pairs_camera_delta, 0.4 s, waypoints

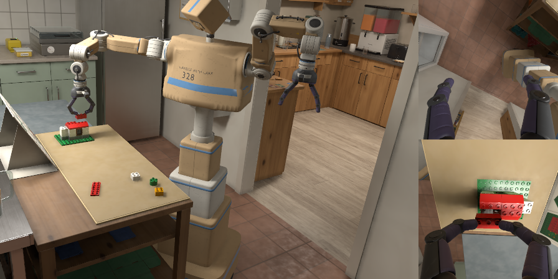R -633 -124 1975, -9 92 39, -81 16 -56, 34, tips 0 -26 130, 0 25 131. L 354 -134 1566, -9 92 39, -93 -22 30, 126, tips 0 75 146, 0 -74 147. Base. Camera 831, 9 -92 -38

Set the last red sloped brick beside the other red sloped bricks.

R: position x=+0 y=+3 z=+0 rotation rx=-0.3 ry=-0.2 rz=-0.4 grip=-15 thumb thumb_x=+0 thumb_y=+8 thumb_z=-3 index index_x=+0 index_y=-13 index_z=-5 | L: position x=+0 y=+0 z=+0 | base forward=+0 left=+0 turn_left=+0.0
